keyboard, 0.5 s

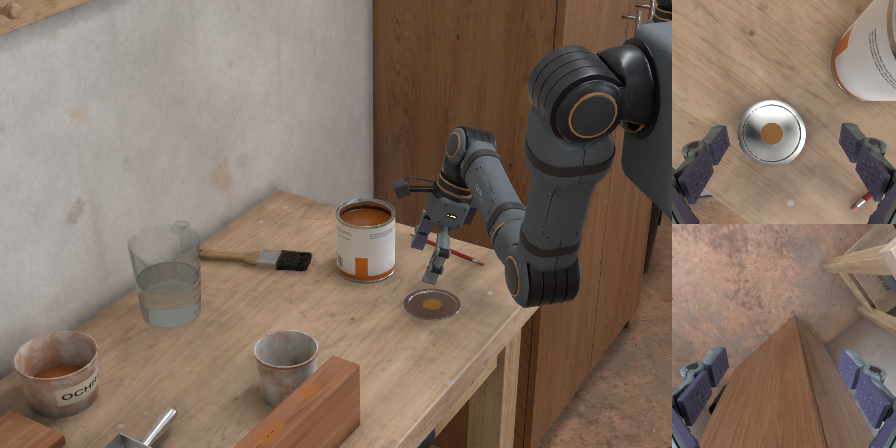R 587 801 1926, 0 100 0, -98 0 -21, 106. L 127 990 1649, -34 94 -3, -10 0 99, 106. Camera 1062, -1 48 88, 100 2 0

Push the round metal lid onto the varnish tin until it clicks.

L> d4 f19 s7
